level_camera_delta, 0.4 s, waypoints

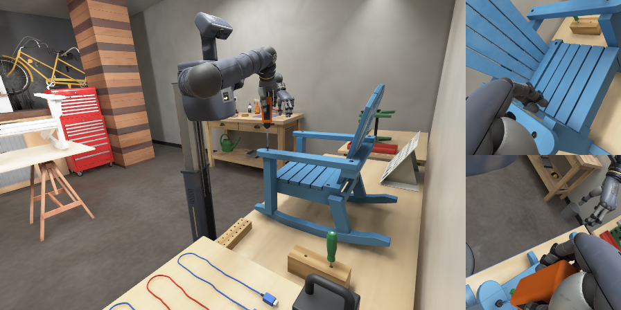R 127 114 983, 2 100 -2, 13 1 99, 36, tips 15 19 124, 22 71 126, 4 71 125, -13 71 122, -28 66 109. L 283 190 1328, 0 100 0, -34 0 94, 73, tips 15 -3 125, 23 -90 126, 6 -91 125, -10 -40 66, -22 -40 59. Base. Camera 664, -2 30 95, 100 7 0

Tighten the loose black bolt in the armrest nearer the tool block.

R499507499500500500485t501529492i499484496m500490497r500496499l500500500 L500500500500500500499t500501500i500500500m500500500r500500500l500500500 B500500500
